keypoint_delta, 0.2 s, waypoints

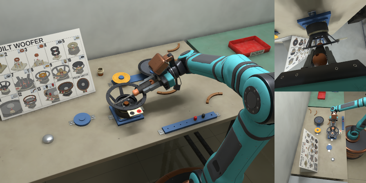R 50 775 908, -86 35 -37, 39 0 -92, 33. Camera 901, 2 66 75, 100 -3 0

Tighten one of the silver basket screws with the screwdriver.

R500497500505501491497501509
